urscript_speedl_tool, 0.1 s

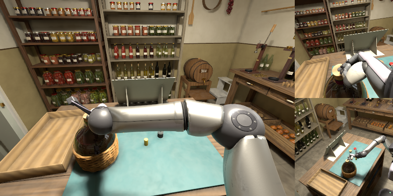R -223 287 390, -78 56 28, 34 0 94, 0, tips 18 37 67, 16 35 103, 5 36 62, -9 34 56. Base. Camera 536, 0 48 88, 100 0 0

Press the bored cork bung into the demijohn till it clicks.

speedl(in_tool([0.046, -0.001, -0.070, 0.00, 0.00, 0.00]), a=5)
rq_move(255)
set_thumb([0.000, 0.000, 0.000])
set_index([-0.007, 0.021, 0.002])
set_middle([0.000, 0.000, 0.000])
set_ring([0.000, 0.000, 0.000])
set_base([0.000, 0.000, 0.00])
